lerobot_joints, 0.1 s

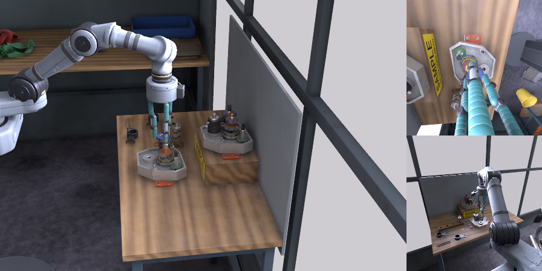R joints -13 32 44 59 -28 93 -1, 647 -111 158, -1 0 -100, -71 -70 1, 36. Torso joints 760. Base. Camera 519 -1633 1020, 15 86 -49, 99 -16 2
{"j1.pos": -13.4, "j2.pos": 32.0, "j3.pos": 44.0, "j4.pos": 58.5, "j5.pos": -28.1, "j6.pos": 92.8, "j7.pos": -0.6, "grip.pos": 28, "t1.pos": 760.4, "forward.pos": 0.0, "left.pos": 0.0, "turn_left.pos": 0.0}

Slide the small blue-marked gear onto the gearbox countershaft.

{"j1.pos": -14.0, "j2.pos": 31.2, "j3.pos": 45.3, "j4.pos": 55.5, "j5.pos": -28.4, "j6.pos": 94.8, "j7.pos": 7.8, "grip.pos": 22, "t1.pos": 760.4, "forward.pos": 0.0, "left.pos": 0.0, "turn_left.pos": 0.0}
